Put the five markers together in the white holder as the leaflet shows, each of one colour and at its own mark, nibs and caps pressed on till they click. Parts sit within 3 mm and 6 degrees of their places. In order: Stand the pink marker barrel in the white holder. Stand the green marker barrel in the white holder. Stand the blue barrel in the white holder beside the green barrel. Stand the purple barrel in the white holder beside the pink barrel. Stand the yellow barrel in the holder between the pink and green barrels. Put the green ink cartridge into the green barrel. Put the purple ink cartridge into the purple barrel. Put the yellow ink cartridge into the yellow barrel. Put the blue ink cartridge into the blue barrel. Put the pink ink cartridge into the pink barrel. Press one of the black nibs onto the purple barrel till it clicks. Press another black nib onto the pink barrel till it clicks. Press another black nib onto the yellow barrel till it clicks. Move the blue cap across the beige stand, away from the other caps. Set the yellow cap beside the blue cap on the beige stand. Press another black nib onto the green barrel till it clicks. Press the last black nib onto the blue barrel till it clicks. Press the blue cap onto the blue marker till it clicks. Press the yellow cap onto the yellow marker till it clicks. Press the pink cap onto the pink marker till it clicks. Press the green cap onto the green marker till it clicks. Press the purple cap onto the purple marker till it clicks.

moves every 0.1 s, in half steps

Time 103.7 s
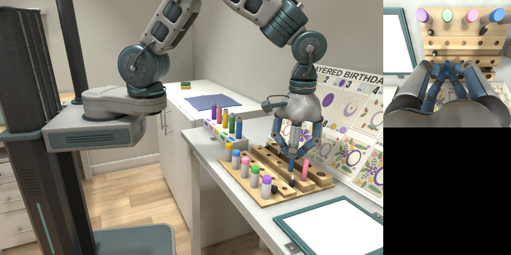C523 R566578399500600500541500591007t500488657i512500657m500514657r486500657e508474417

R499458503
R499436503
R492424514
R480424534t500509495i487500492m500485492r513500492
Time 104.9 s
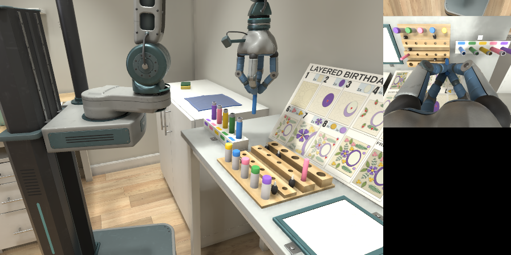C523 R545544436501600499541500591006t500488657i512500657m500513657r487500657e476459437

R459482575
R467494560
R478506539
R488512520
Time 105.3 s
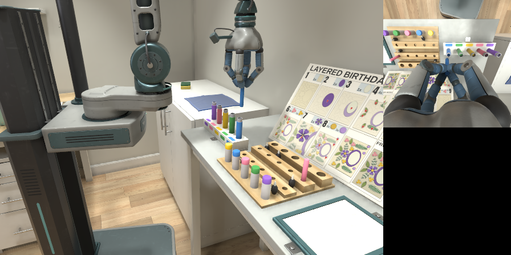C523 R539543447500600500541500591006t500488657i512500657m500513657r487500657e469459440

R496512509
R497506504
R498502501
hold
hold
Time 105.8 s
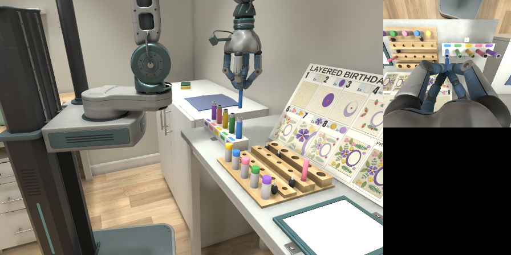C523 R538544447500600500541500591006t500488657i512500657m500513657r487500657e469459441

hold
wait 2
R500514500
R500530500
R501536502
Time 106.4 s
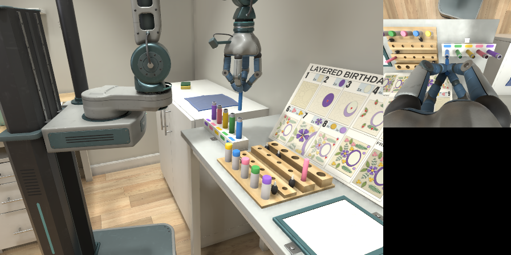C523 R538547447500600500541500591006t500488657i512500657m500513657r487500657e470459441

R500536500
R500530500
R500524500
R500528500
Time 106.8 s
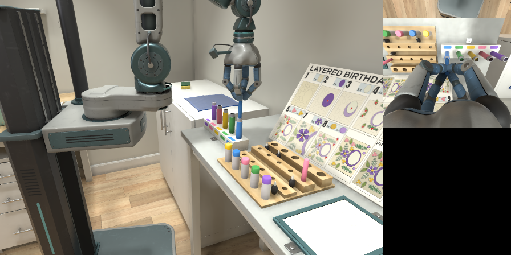C523 R539554448500600500541500591006t500488657i512500657m500513657r487500657e473459441

R500534500
R500544500
R500550500
R500548500
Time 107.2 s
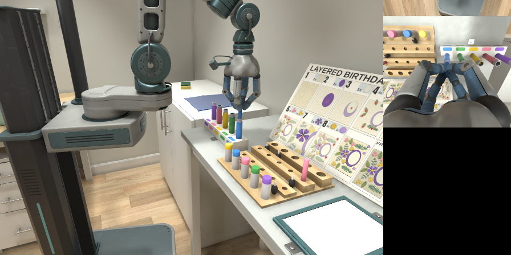C523 R539563448500600500541500591006t500488657i512500657m500514657r487500657e478459442

R500538500
R499526498
R500516500
hold
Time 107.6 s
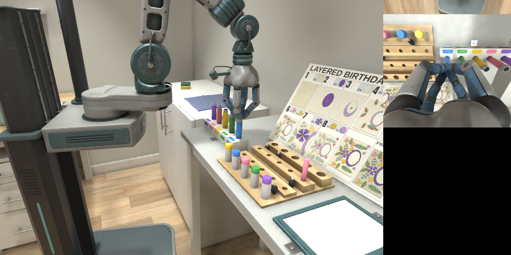C523 R539569447500600500541500591006t500488657i512500657m500514657r487500657e482460442

hold
hold
Rt500508496i488500493m500486492r513500493
Rt500503499i496500498m500495498r504500498
Rt500499500i501500500m500501500r499500500
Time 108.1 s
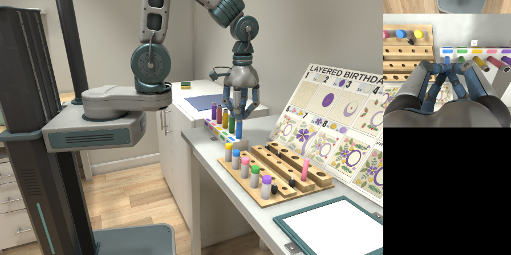C523 R539569448500600500541500591007t500488657i513500657m500514657r486500657e482460442

Rt500497500i503500500m500503500r497500500
Rt500495500i505500500m500505500r495500500
Rt500493500i506500500m500505500r494500500
Rt500495500r497500500
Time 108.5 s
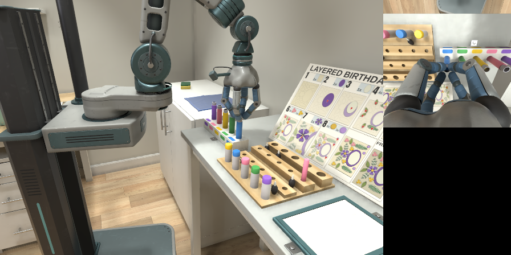C523 R539569448500600500541500591017t500483657i517500657m500518657r481500657e482460442

Rm500502500
hold
hold
R502490495
R507480484t500497500i503500500m500502500r497500500
